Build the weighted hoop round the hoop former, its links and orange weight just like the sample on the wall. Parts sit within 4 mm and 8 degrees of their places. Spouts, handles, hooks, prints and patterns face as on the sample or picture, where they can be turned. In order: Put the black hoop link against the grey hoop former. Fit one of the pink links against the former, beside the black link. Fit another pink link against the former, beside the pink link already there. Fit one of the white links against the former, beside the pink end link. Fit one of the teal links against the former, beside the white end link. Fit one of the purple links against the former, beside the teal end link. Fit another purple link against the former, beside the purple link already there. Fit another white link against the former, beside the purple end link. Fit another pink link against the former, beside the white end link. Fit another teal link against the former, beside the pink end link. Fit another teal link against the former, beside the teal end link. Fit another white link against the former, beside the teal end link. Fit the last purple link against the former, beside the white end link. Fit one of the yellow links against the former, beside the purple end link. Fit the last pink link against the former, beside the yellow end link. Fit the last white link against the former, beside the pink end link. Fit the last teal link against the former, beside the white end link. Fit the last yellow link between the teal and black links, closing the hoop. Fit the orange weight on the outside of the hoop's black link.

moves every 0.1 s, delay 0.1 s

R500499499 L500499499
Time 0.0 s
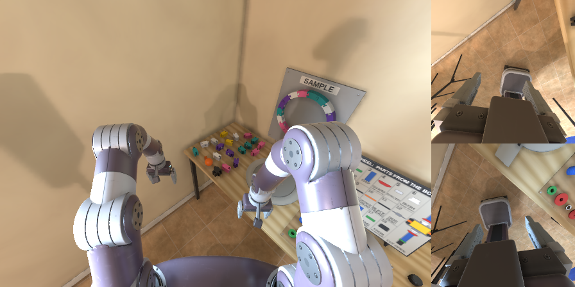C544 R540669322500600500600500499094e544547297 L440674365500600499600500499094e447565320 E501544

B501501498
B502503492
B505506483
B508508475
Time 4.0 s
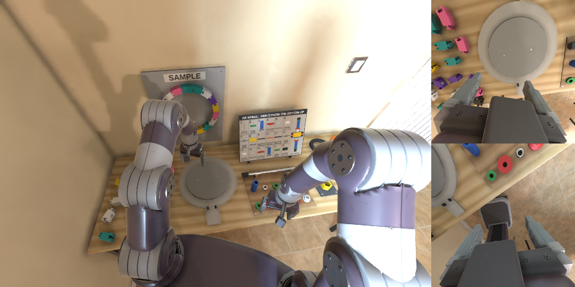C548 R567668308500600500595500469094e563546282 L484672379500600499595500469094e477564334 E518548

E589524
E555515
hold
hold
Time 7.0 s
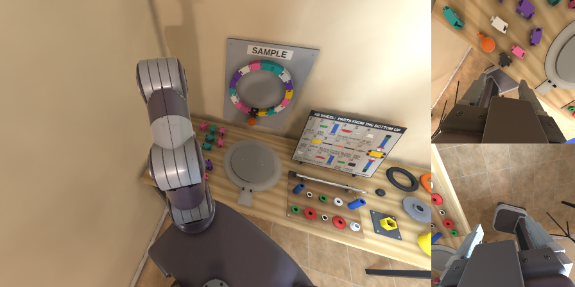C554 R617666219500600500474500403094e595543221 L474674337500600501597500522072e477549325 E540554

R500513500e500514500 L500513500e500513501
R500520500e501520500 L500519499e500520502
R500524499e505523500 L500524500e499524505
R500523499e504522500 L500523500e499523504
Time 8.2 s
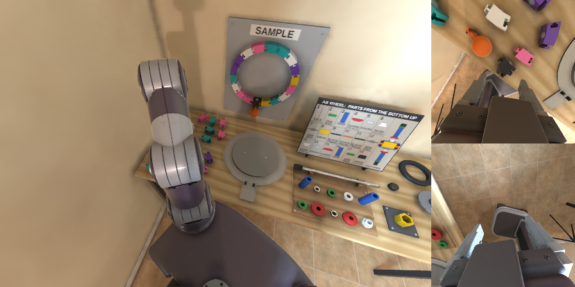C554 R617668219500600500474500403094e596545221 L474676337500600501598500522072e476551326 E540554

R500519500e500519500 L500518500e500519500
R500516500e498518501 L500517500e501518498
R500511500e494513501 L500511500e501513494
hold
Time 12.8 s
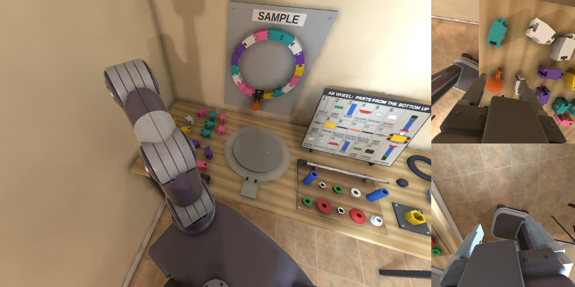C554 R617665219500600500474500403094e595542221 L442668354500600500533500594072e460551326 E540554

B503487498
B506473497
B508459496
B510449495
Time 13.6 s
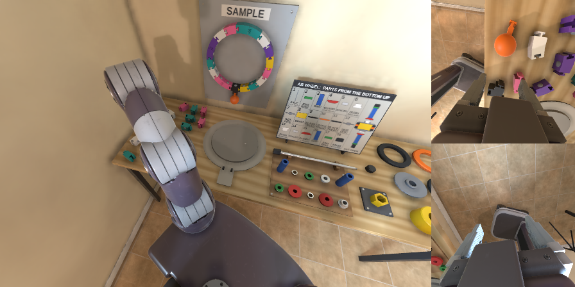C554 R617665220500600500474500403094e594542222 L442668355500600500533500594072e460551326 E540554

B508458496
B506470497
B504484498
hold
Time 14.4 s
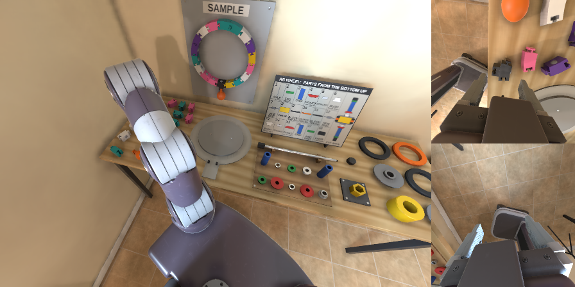C554 R617665219500600500474500403094e596542221 L443669354500600500533500594072e461551326 E540554

hold
hold
L500501500
L499507498
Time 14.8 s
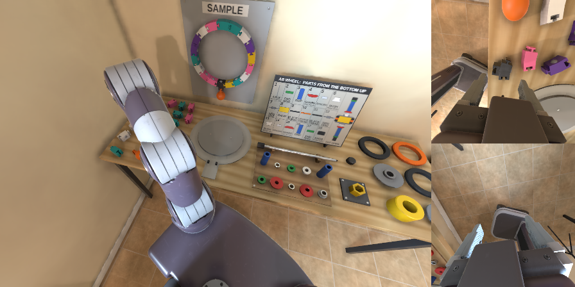C554 R617665219500600500474500403094e595542221 L442669354500600500533500594072e460551326 E540554

L499516497500499500500
L499524498
L500528499
L500527500
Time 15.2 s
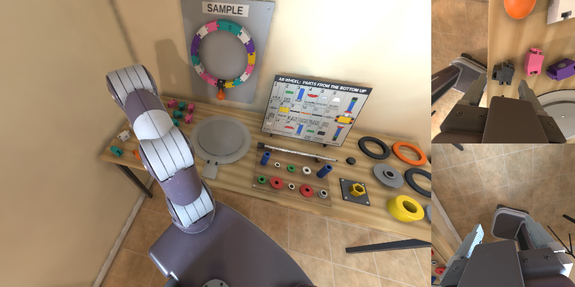C554 R617665219500600500474500403094e595542221 L442678354500600499532501595072e457558331 E540554

L500525499
L500519499
L501513499
L501506500
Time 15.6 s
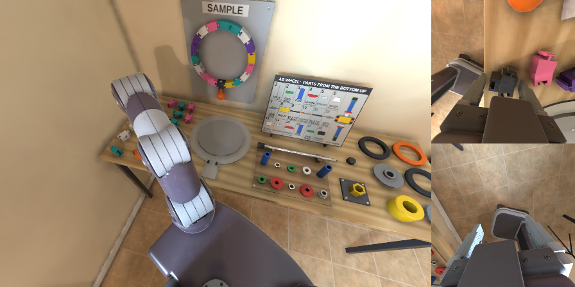C554 R617665219500600500474500403094e595542221 L442686354500600499532500595072e454563334 E540554

hold
hold
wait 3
L499499499
hold
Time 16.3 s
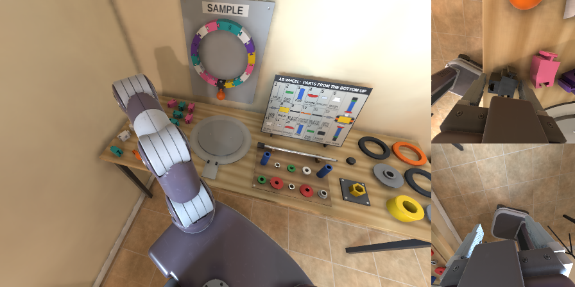C554 R617665219500600500474500403094e595542221 L442687354500600500532500595072e454565335 E540554

hold
hold
L500499500500500500460
L500499500500500500460
L500499499500500500460
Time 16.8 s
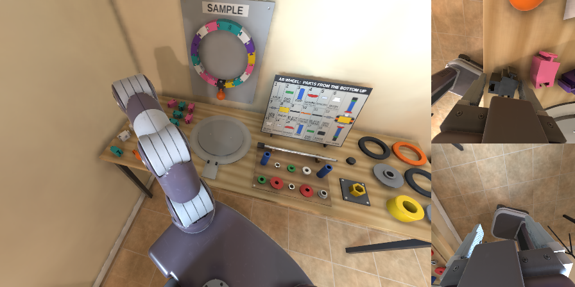C554 R617665219500600500474500403094e595542221 L442687354500600500532500595056e454565335 E540554

L500500499500500500490
L500500500500500500490
L500500500500500500490
L500494500
L500485500
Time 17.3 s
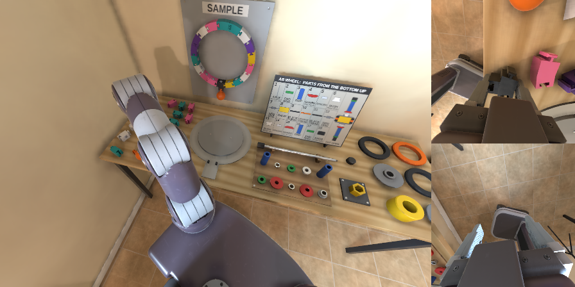C554 R617665219500600500474500403094e595542221 L442687354500600500532500595056e454564334 E540554

L501475500
L502468499
L507468500
L515473502500499500500
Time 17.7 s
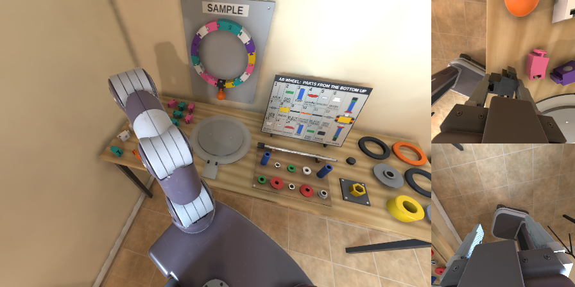C554 R617665219500600500474500403094e595542221 L442678354500600500532500595056e457557330 E540554

L527480504
L537487506500499499500
L547493507500498499500
L554497507500497499500
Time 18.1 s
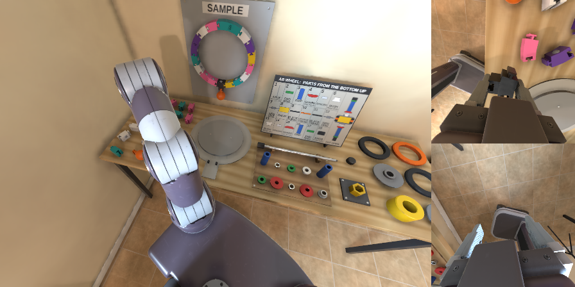C554 R617665219500600500474500403094e595542221 L455669356499600500531500595056e469549328 E540554

L557499508
L559500508501498498500
L557502507501498498500
L553505506500498498500
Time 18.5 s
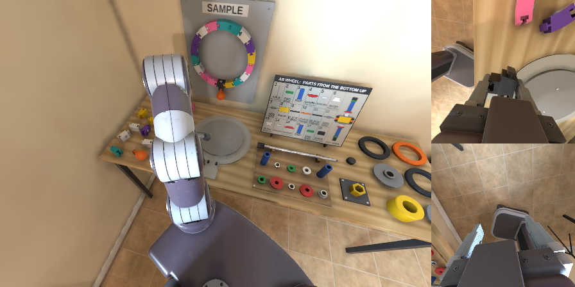C554 R617665219500600500474500403094e595542221 L478668359499600500527500596056e483549330 E540554

L546510506500498499500
L537517505500498499500
L527522503
L517522502
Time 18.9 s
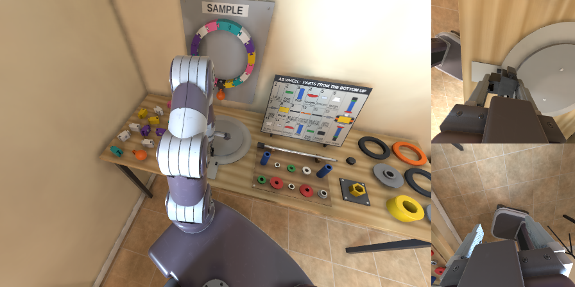C554 R617665219500600500474500403094e595542221 L495673361499600500525500597056e492552333 E540554

L509517501
hold
hold
hold
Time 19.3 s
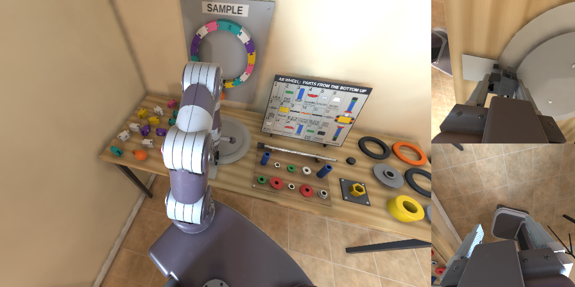C554 R617665219500600500474500403094e595542221 L500680362500600500525500597056e495558338 E540554

hold
L499503499500499500500
L499506499
L499508500
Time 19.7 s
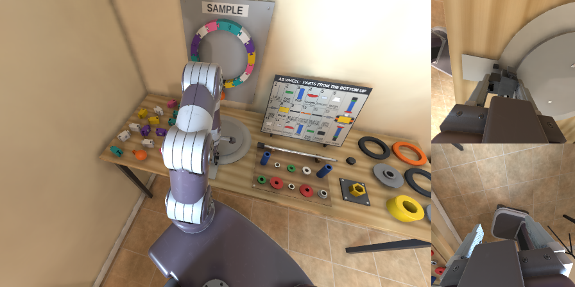C554 R617665219500600500474500403094e595542221 L499681362500600500524500597056e495559339 E540554

L499508500
L499508499
L500507499
L500505499
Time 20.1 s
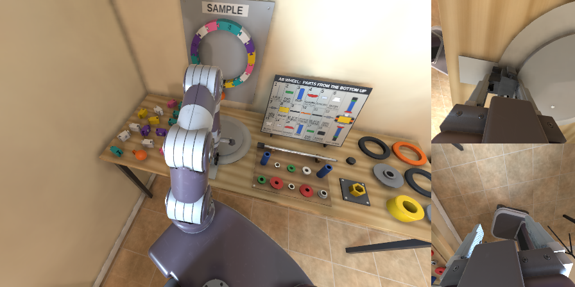C554 R617665219500600500474500403094e595542221 L499684362500600500524500597056e496562341 E540554

L500503500
L500501500
hold
hold
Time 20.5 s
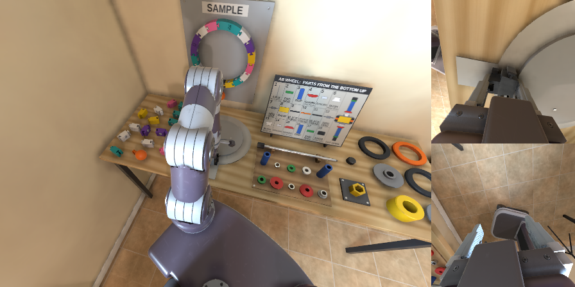C554 R617665219500600500474500403094e595542221 L499686362500600500524500597056e496562341 E540554

L499500499500500500510
hold
hold
L500499500
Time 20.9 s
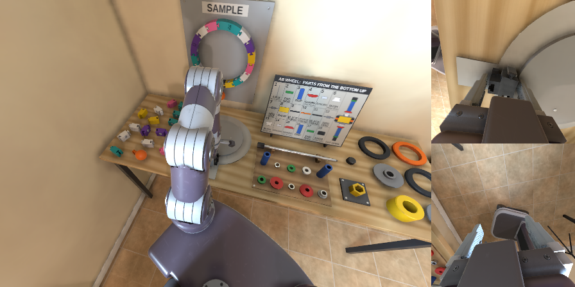C554 R617665219500600500474500403094e595542221 L499686362500600500524500597066e496563341 E540554

L500493500
L500481500
L501472502500502500500
L503467505500505500500
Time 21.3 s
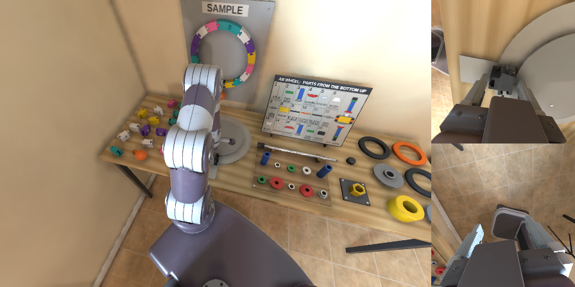C554 R617665219500600500474500403094e595542221 L500679362500600500525500597066e495557337 E540554

L507470512500511500500
L512478519500519500500
L517487527499526500500
L521493533499532500500
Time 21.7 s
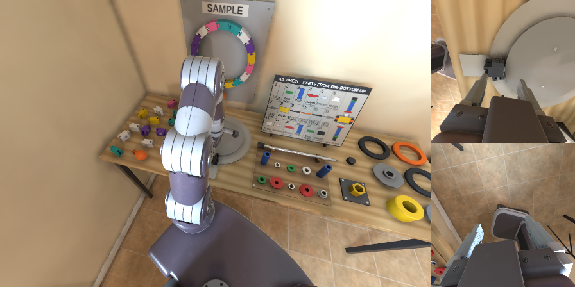C554 R617665219500600500474500403094e595542221 L504669370500600500549500587066e497553335 E540554

L523496537500535500500
L525498539501537500500
L525499539501539499500
L525500539500539499500
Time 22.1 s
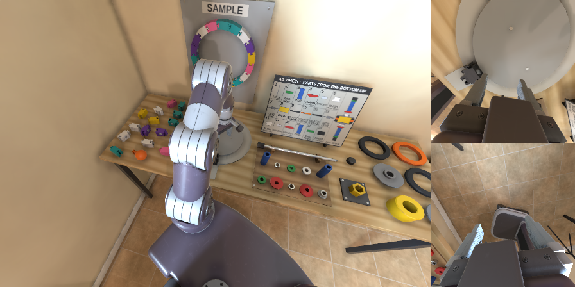C554 R617665219500600500474500403094e595542221 L515668386500600500587500549066e502560342 E540554

L524500538501538500500
L523500536501535500500
L520499532501530500500
L516499525501525499500
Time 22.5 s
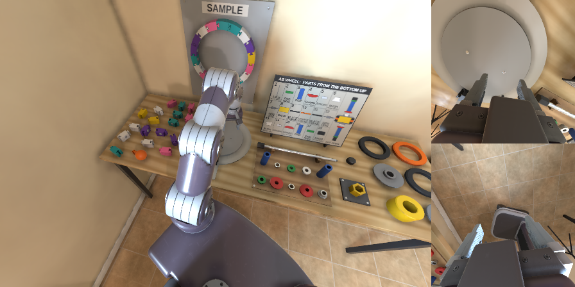C554 R617665219500600500474500403094e595542221 L524668400499600499600501504066e506568348 E540554

L511500518501518499500
L506500511501511500500
L503499506501506500500
hold
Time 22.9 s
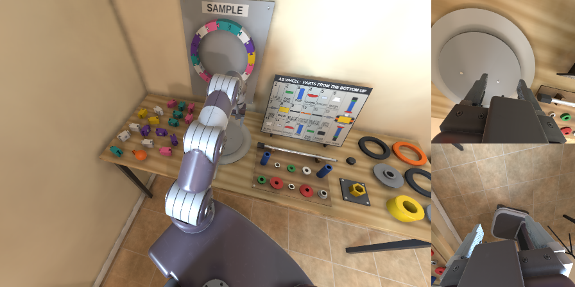C554 R617665219500600500474500403094e595542221 L528669407500600500598500480066e509575352 E540554

hold
hold
hold
B500501500
B499506500
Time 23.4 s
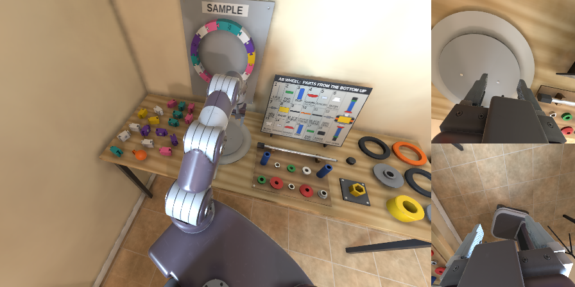C554 R617665219500600500474500403094e594542221 L528668408500600500598500480066e509575352 E540554

B496516500
B493529500
B490540500
B488549501
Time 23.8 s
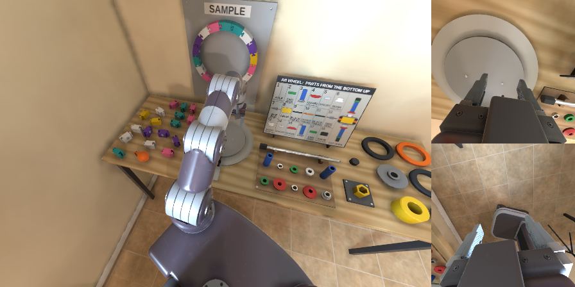C554 R616665220500600501474500403094e590542223 L527668408500600501598501480066e505575354 E540554

B487556501
B486562501
B485564500
B485564500
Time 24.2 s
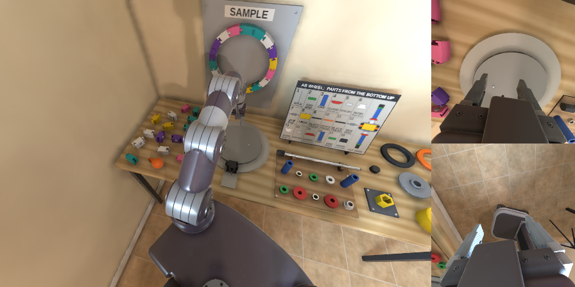C554 R617665219500600500474500403094e594542221 L528668408500600500598500480066e508575352 E540554

B485562501
B486558501
B488551501
B491542500
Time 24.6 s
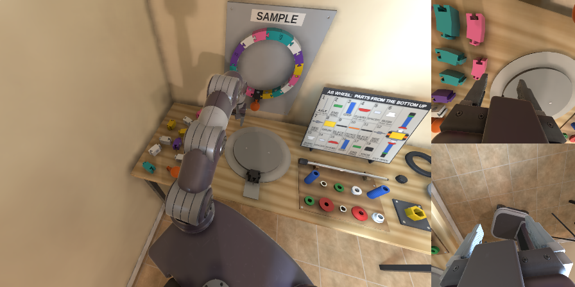C554 R617665219500600500474500403094e593542222 L529669407500600500598500480066e507575353 E540554

B493531500
B495520500
hold
hold
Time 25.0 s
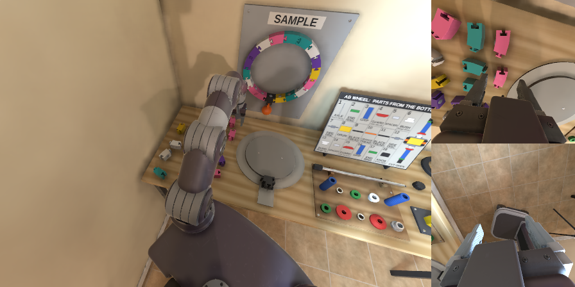C554 R618665219500600500474500403094e596542220 L529669407500600500598500480066e510575351 E540554

hold
hold
hold
hold
